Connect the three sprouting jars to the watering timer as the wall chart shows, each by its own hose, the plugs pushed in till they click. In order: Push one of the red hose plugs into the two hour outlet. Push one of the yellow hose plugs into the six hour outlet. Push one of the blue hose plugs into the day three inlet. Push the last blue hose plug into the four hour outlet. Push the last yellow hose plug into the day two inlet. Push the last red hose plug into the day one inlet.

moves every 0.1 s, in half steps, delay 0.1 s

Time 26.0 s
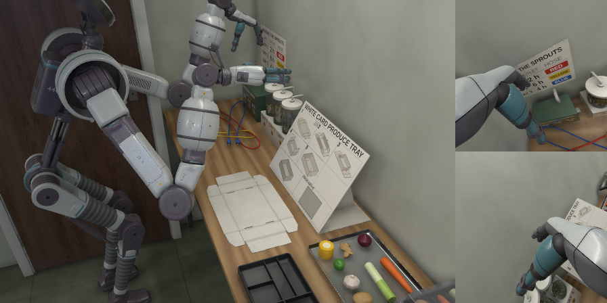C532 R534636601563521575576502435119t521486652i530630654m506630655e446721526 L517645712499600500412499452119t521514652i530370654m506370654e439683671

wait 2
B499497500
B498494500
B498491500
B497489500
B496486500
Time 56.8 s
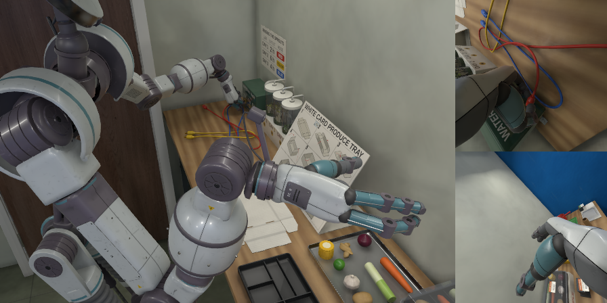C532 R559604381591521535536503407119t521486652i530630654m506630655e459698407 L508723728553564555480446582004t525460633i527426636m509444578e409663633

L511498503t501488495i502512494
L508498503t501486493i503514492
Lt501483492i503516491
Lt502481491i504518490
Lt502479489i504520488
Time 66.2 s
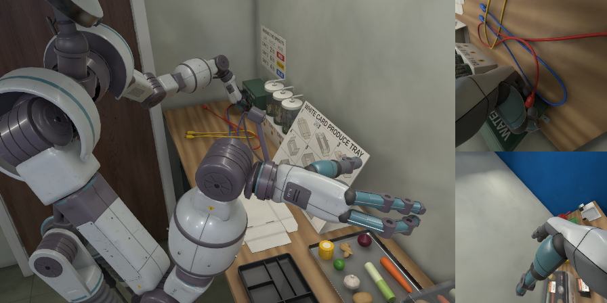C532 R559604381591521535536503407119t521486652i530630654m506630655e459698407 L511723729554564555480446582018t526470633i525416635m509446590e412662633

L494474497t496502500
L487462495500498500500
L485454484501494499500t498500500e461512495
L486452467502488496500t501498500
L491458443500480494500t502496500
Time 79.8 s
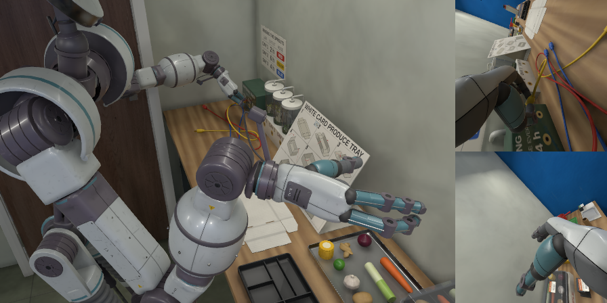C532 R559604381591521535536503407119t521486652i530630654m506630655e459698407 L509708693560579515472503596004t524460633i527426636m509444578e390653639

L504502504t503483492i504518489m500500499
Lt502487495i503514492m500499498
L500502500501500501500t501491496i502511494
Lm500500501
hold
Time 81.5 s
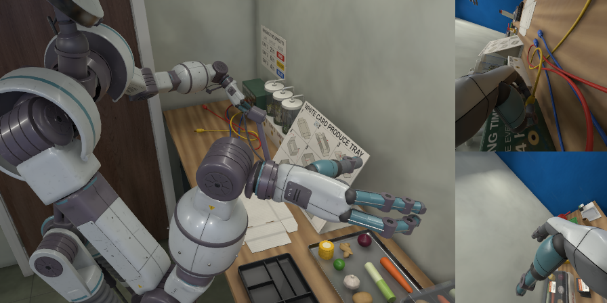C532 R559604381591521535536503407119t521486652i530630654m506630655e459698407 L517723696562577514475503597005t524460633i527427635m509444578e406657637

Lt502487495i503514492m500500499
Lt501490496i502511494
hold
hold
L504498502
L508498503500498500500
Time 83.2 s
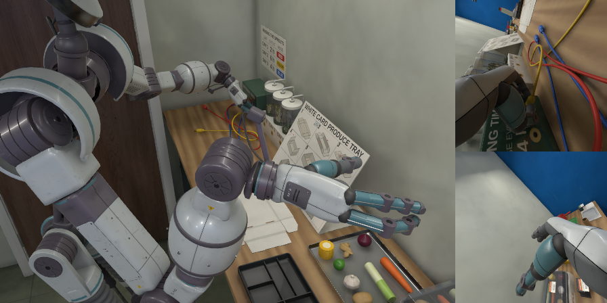C532 R559604380591521535536503407119t521486652i530630654m506630655e459698407 L520723697561578514474503596004t525460633i527426635m509444578e409657637

L522500504
L528498504
L532498506
L530500503
L528500504
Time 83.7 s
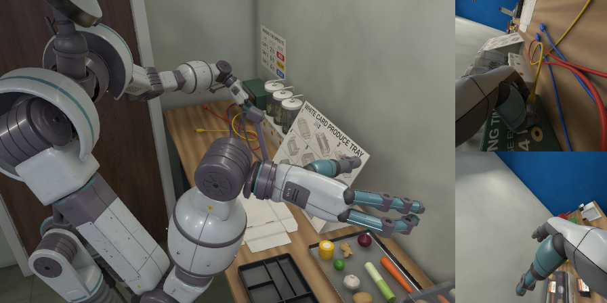C532 R559603381591521536536503407119t521486652i530630654m506630655e459698407 L521722697562577514474503597003t527459632i527427634m509444578e412657637

hold
hold
L520500504
L515500502
L510502502
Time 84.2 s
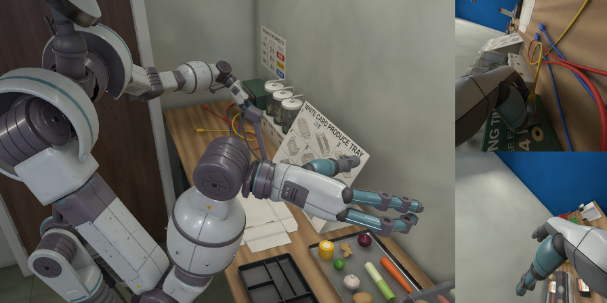C532 R558603381591521535536503407119t521486652i530630654m506630655e459698407 L521722697563577514475503597003t527459632i527427634m508444578e412657637

L504502502
L501502501
L501502501t500483492i503516491
L501502501t500494498i501506498
Lt501500500i500501500
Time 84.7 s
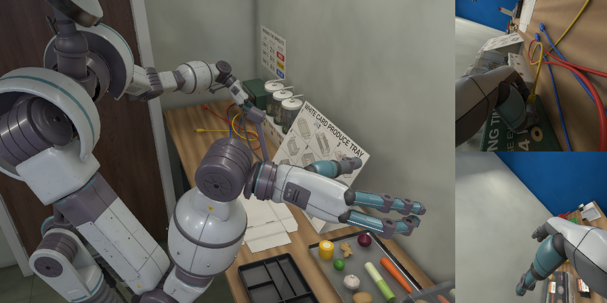C532 R559604380591521535536503407119t521486652i530630654m506630655e459698407 L521722697562577514474503597003t526459632i527427634m509444578e411657637

Lt501501500i500500499
Lt501501499i500500499
Lt500501499i500500499
Lt500503500i500498500
Lt499507502i499493500m500502504
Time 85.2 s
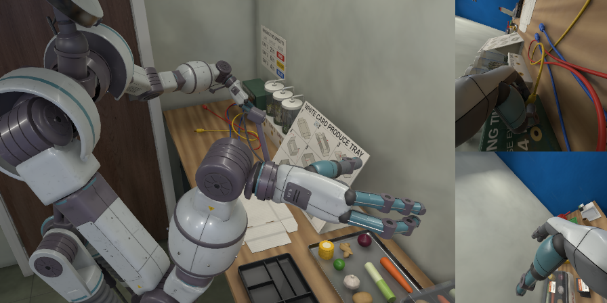C532 R559604380591521535536503407119t521486652i530630654m506630655e459698407 L521723698562578514474503596007t527461632i527425634m509444578e411657637

Lt499506501i499491501m500501506
Lt498503501m500501512
Li500498501
L494500497500500497500t499499500m500500508
L490500495502500496500m499499509
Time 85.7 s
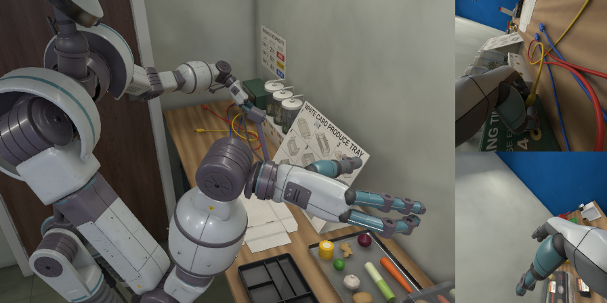C532 R559604381591521535536503407119t521486652i530630654m506630655e459698407 L521723698562577514474503596016t525467634i526416635m509446590e411657637

L486502494502500493500i500501500m499499506
L486500497502500493500m500500501
hold
Lm500501497
Lm500500498
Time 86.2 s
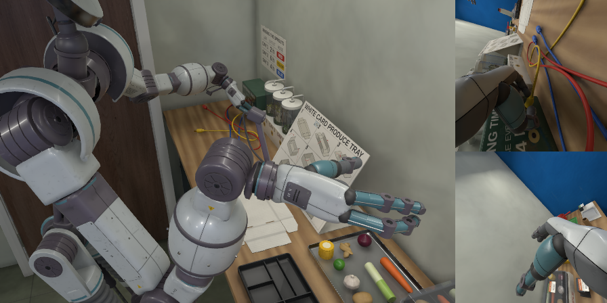C532 R559604381591521535536503407119t521486652i530630654m506630655e459698407 L518723697565574515474503597014t525466633i526417635m508446595e406659636

hold
hold
L501502499
L503504497t499499500i500502500
Lt499495500i500505500
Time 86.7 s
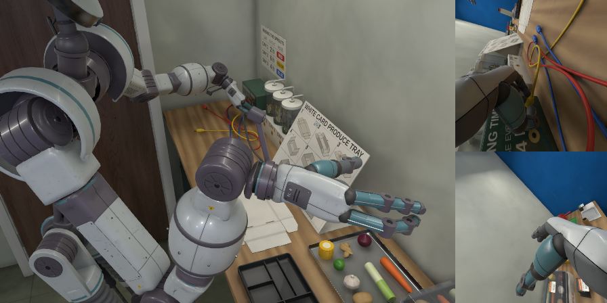C532 R559604381591521535536503407119t521486652i530630654m506630655e459698407 L519723697565575515474503597014t525466633i526418635m508445593e406659636

hold
Li501505500
Li501505500
Lt500504500i500505500
Li500502500
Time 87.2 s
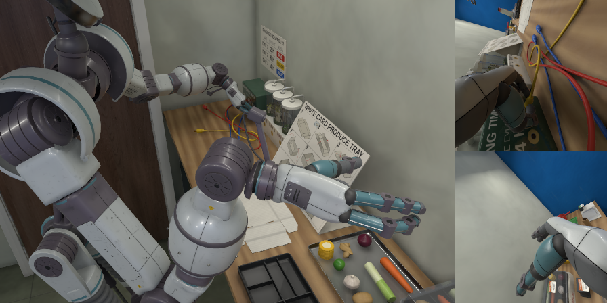C532 R559604381591521535536503407119t521486652i530630654m506630655e459698407 L519723697565575515474503597007t524462633i527425636m508445593e406659636

Lt501493497i501508496m500500498
Lt502482492i503515491m500501496
Lt503476489i504520487
Lm500500496
Lt503477489i504521487m500500496
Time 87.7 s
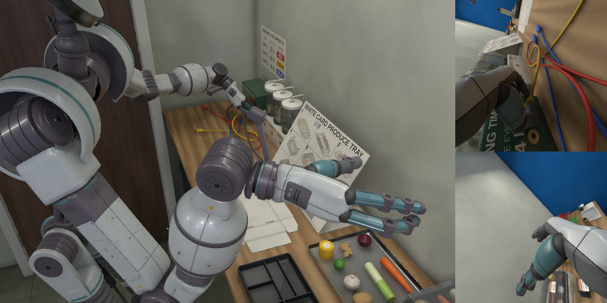C532 R559604381591521535536503407119t521486652i530630654m506630655e459698407 L519723697565575515474503596003t524461632i528428634m508446589e406659636

Li503522487m500500496
Lm500500496
Lm500500496
L501500499
Lm500500496
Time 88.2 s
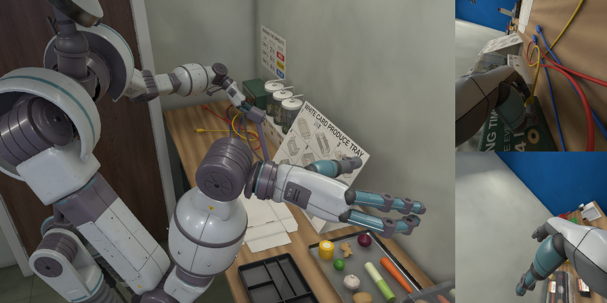C532 R559604381591521535536503407119t521486652i530630654m506630655e459698407 L519723697565575515474503596003t524461633i528428635m508446583e406659636

hold
L504498499
L507498499t504477488m500498498
L514498498
L521496500
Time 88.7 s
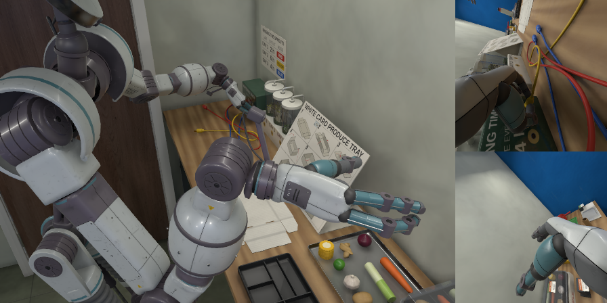C532 R559604381591521535536503407119t521486652i530630654m506630655e459698407 L519723697565575515474503596004t525461633i528428635m508444579e407659636

L525496501e522490504
L530496503
L531496504
L530498503
L523498501
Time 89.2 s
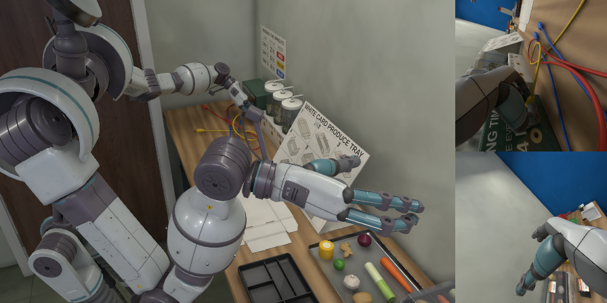C532 R559603381591521535536502407119t521486652i530630654m506630655e459698407 L521723697565575515474503596004t529461632i528428634m508444578e409658637

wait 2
L523498501
hold
L516500499
L510500499
L504500499
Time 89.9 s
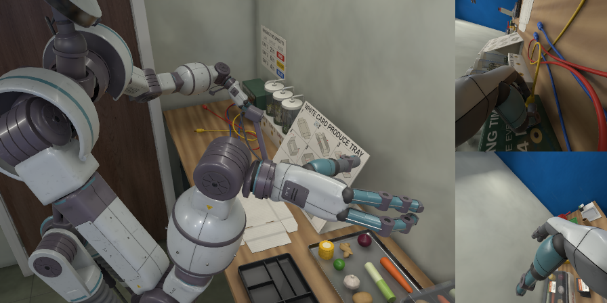C532 R558603381591521535536502407119t521486652i530630654m506630655e459698407 L521723697565574515474503597004t529461632i528429634m508444578e409658636

L499500499
L500500497
hold
hold
hold
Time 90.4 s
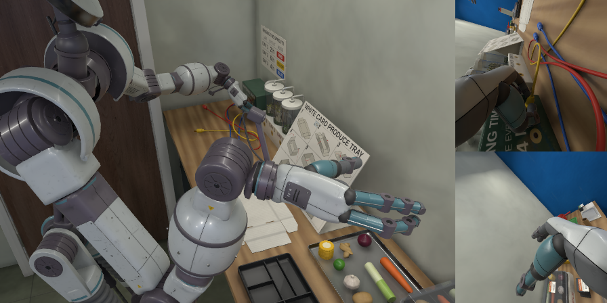C532 R559604381591521535536503407119t521486652i530630654m506630655e459698407 L521723697565575515474503597004t528461633i528428635m508444578e408658637

L500500497
L499500499
hold
L497500497
hold
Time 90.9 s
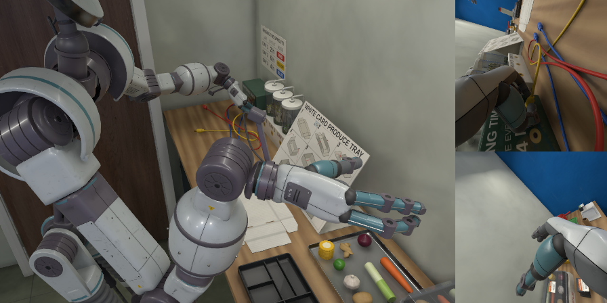C532 R559604381591521535536503407119t521486652i530630654m506630655e459698407 L521723697565575515474503596004t527461633i528428635m508444578e408658636

hold
L500500497t500482491i503516490
L503500497500500500500t500494497i501506497
Lt500501500i501500500
hold
Li500499500
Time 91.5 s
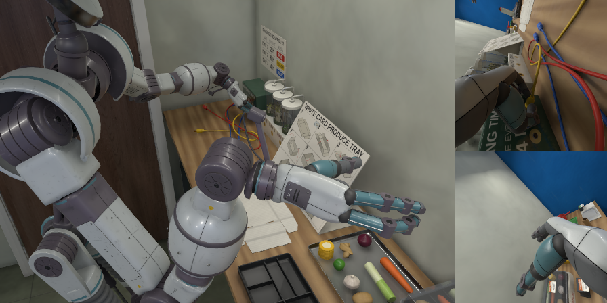C532 R559604381591521535536503407119t521486652i530630654m506630655e459698407 L521723697565575515474503596007t527463633i528427636m508444578e408658636

Lt500501500
Lt500502500i499497500
Lt499506500i499491499m500501504
Lt498508501i499490499m500502509
Lt497505500i499494500m500502509
Lt498500500m500500509
Ri499500500m500495500 Lt499496500
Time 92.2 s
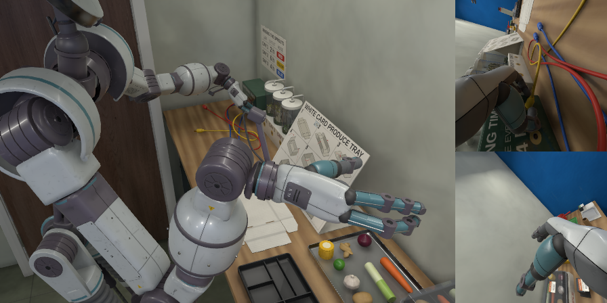C532 R559604380591521535536503407119t521486652i530630654m506630655e459698407 L521723696565575515474503596019t525471633i526417635m508446587e408658636

Ri497500500m500471496 Lm500500504
Ri494500499m501438475 Lm500500502
Ri493500499m502437452
Rm502459448
Rm502484468
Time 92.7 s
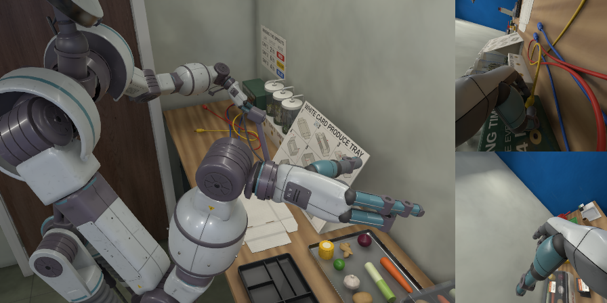C532 R559604381591521535536503407089t521486652i523629653m507563619e459698407 L521723697565575515474503596015t524467633i526417635m508446592e408658636

Rm501496489
Rm500498493
hold
Ri500497501 Lt500501500i500499500
Rt500504501i500489502e498500491 L499496499
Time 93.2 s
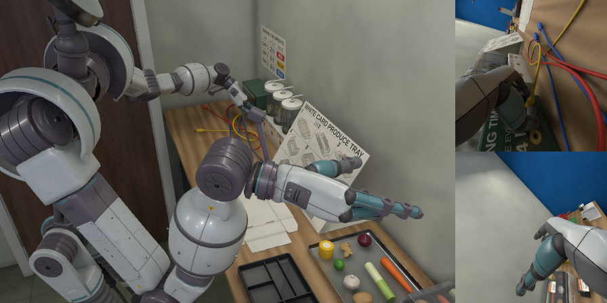C532 R559604381591521535536503407085t521486652i522629653m508555594e459698407 L521723697565575515474503596015t524467633i526417635m508446593e408658636

R500502500t500507502i500486502e491500478 L496490498
R500504500500500503500t500510501i500486501e486500467 L490478498
R500506500498500504500t500510500i500489500e483498461 L485466495
R500508500497500506500t500511500i500489500e487498465 L480456484497500500500
R501514501495500507500t500510500i500489495 L472452472496498501500
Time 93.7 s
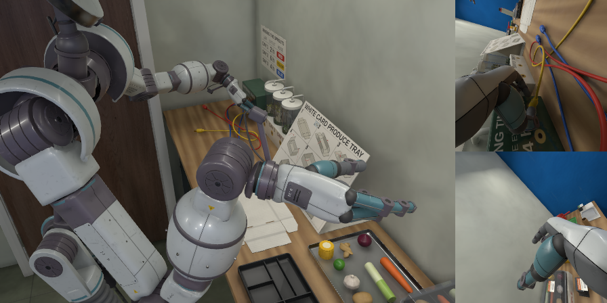C532 R559605381591523535535503407064t522498653i522610655m508554593e456698400 L519718696565575515474503596016t524467633i526416635m508446593e401657638

R501516501495498510500t500510500i501489489 L467454452493498501500
R501516501495498510500t500510499i502491485 L465458435490498501500
R503520500495500510500t500510493i502492485 L463468418486498502500e419510485
R503520500495500510500t501511486i502491491 L462476402483498502500e419516479
R501518501495500510500t502510482i501490496 L462480394483496502500
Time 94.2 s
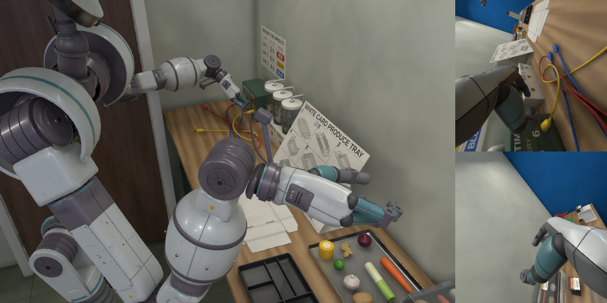C532 R560610381588531534536502407038t522515650i524592637m508554593e455698397 L510707680563577511471510595016t524468633i526416635m508446593e381658635

R503518503497500511500t502509486i501497499 L461484392481496503500
R503518503495500510500t501509493i501497500 L467482392480496502500e434522466
R504518502494500511500t500509498i500498500 L471486391480498502500
R503520500494500511500t499500502i500496499m501500499 L479490389480498502500
R503518500497498511500t500506499i501489496m501500496 L488494386481496503500e459524467
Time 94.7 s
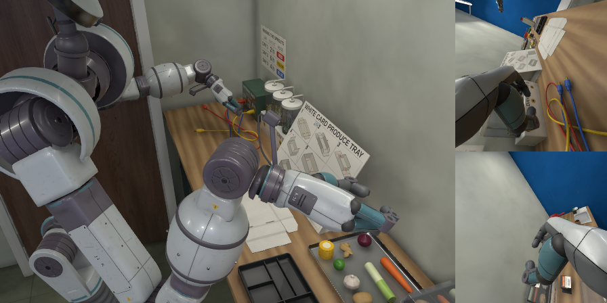C532 R560615381585541533536501407019t524530634i526585635m508554593e454697394 L502703652561580502467523592016t524468633i526416635m508446593e363664626

R503520503497498511500t500501499i500499500m501500500 L498496385481496503500e469520472
R503518503495500510500t501502498i500500501m500500501 L505496384480496502500e477520475
R503520503494500511500t500501500i499505503 L509500386480498502500e483522475
R504520502494500511500 L509502386480496502500e486522475
R504514502495500510500t500501500i500502500 L512498386480496502500
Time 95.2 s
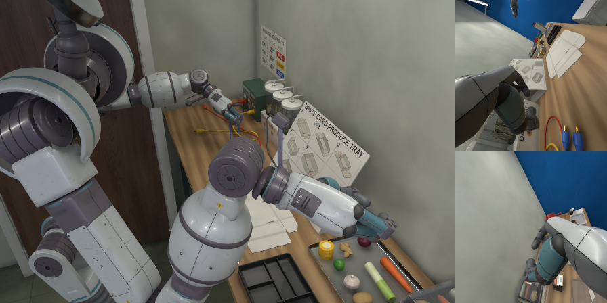C532 R561620382581550532536500407016t524532633i526582635m509554592e454696391 L502703622558581492462536586016t524468633i526416635m508446593e357668620

R503520500495500510500 L509500386481496503500
R501520501495498510500 L509500386483496502500
R501518501495498510500 L511500384483496502500e495522477
R503518503497500511500 L511500384480496502500e498520480
R504518502497500511500 L509500386480496502500e501520480
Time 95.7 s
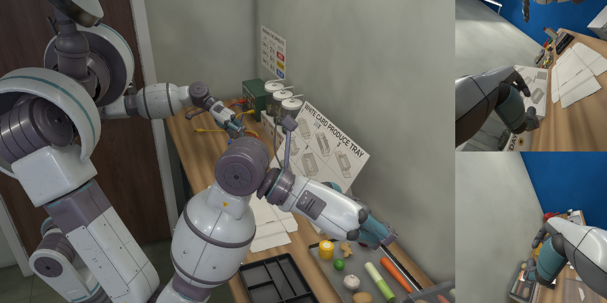C532 R561625382576558530537499407016t524533633i526584635m509554592e454695389 L505702593556581482458547577016t524468633i526416635m508446593e355673615

R506520503495500510500 L509500386480496502500
R504520502495500510500 L509500386481496503500
R501520501495500510500 L509500386481496503500
R501518501495498510500 L509500386483496502500
R503518503494498511500 L511500384483496502500e515530475
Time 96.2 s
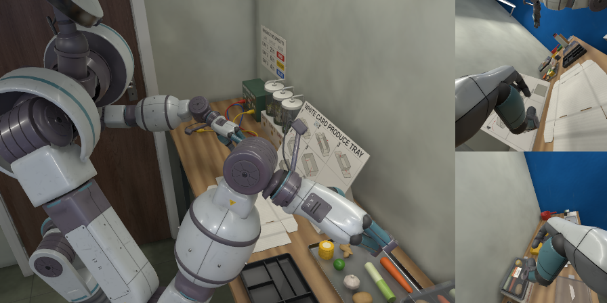C532 R561631383571565527537499407016t524533633i526584635m509554593e454695387 L507702563555579471453557567016t524468633i526416635m508446593e357679609

R504518502494500511500 L511500384481496503500e518534473
R504518502495500510500 L512500386480496502500e521540464
R504520502498500510500 L509502386481496503500e519548450
R501512501497500508500 L509498386483496502500
R500510500497500506500 L509498389483496502500
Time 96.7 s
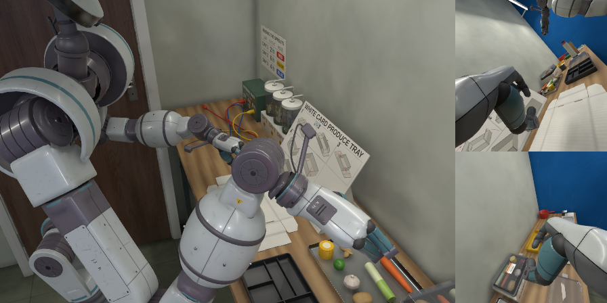C532 R562636383564572525537499407016t524533633i526584635m509554593e455693385 L510702533554575461449565556016t524468633i526416635m508446593e362690599

R500510500498498504500 L509502400484496504500
R501506501500498503500 L508500417486496502500e512546427
L505500441490498501500e505534441
L503502462494500500500
L502500479497500500500
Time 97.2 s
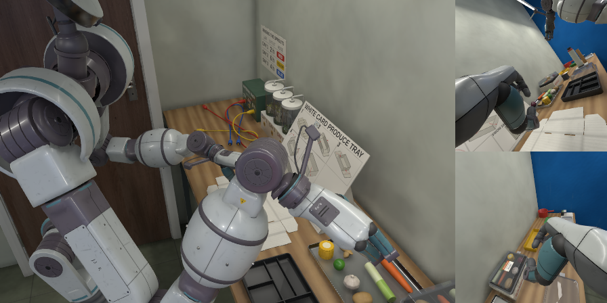C532 R562638383562575524538498408016t524533633i526584635m509554593e455693385 L512703512554571455446570546016t524468633i526416635m508446593e364700583

hold
hold
hold
B500501502
B498504509
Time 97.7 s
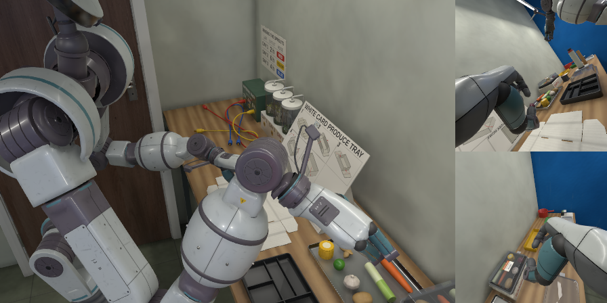C532 R562637383562575524538498408016t524533633i526584635m509554593e455693385 L512703510554571454446571546016t524468633i526416635m508446593e364700582

B496508518
B494513527
B493518535
B491522544
B489525552
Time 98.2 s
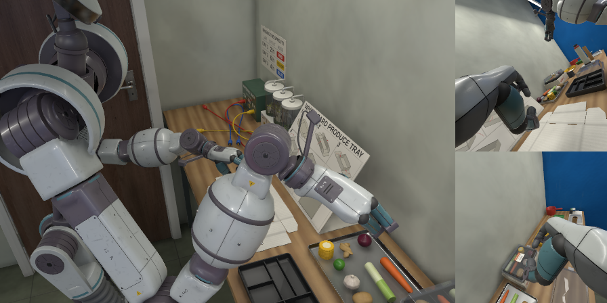C532 R568637408559575531548499412016t524533633i526584635m509554593e461693399 L505703529558571460441571540016t524468633i526416635m508446593e351700586

B488528559
B486531565
B485533571
B483535576
B483537579
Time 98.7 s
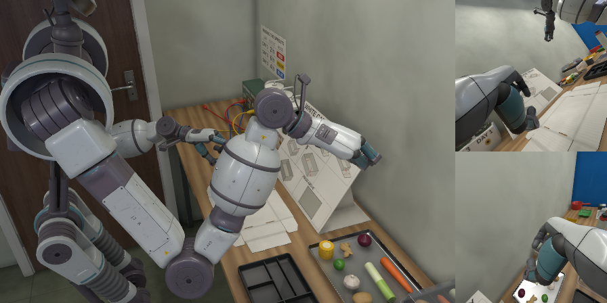C532 R573637467550575544567499426016t524533633i526584635m509554593e471693433 L483703570566571475434571525016t524468633i526416635m508446593e320700589

B482538581
B481539583
B481540584
B482539584
R499498499 B482538582
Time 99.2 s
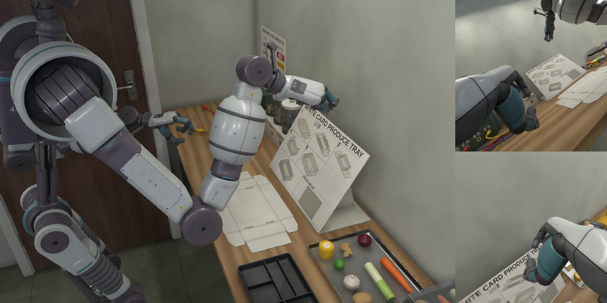C532 R558637539536575556585498448016t524533633i526584635m509554593e470693477 L442703612570571495429571505016t524468633i526416635m508446593e281700582

B482537579
R502500496500500500500 B483536575
B485534571
B486531566
B487528560
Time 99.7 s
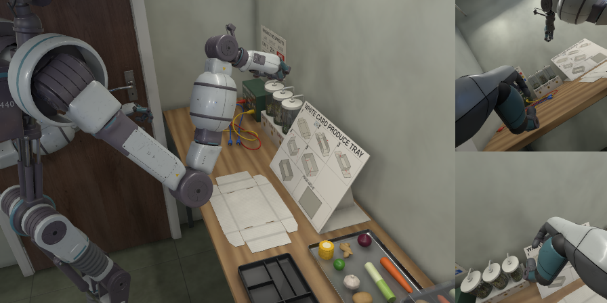C532 R527637598520575563596498472016t524533633i526584635m509554593e460693515 L397703638569571513431571486016t524468633i526416635m508446593e249700567

B489525553
B491522546
B493518537
B494513528
B496509519
